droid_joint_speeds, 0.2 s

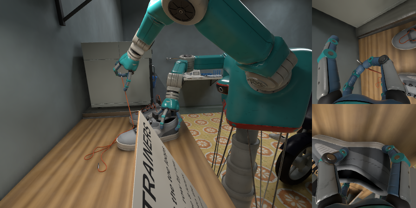R joints 96 4 -85 80 86 -55 -75, 370 195 55, 8 39 -92, -99 15 -3, 86, tips 0 -54 123, 60 0 123, 0 46 123, -57 0 124. L joints 120 63 -109 103 -98 41 -52, 595 180 277, 69 -23 -69, -50 -84 -23, 0, tips 0 6 111, 76 0 121, 0 -7 111, -76 0 121. Torso joints 457. Base. Camera 207 803 364, 31 -90 -30, -95 -32 -3

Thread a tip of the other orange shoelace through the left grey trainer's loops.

[0.00, 0.00, 0.00, 0.00, 0.00, 0.00, 0.00, 0.44, 0.000, 0.000, 0.000, 0.000, 0.000, 0.000, 0.000, 0.000, 0.000, 0.000, 0.000, 0.000, 0.00, 0.00, 0.00, 0.00, 0.00, 0.00, 0.00, 1.00, 0.000, 0.000, 0.000, 0.000, 0.000, 0.000, 0.000, 0.000, 0.000, 0.000, 0.000, 0.000, 0.000, 0.000, 0.000, 0.00]
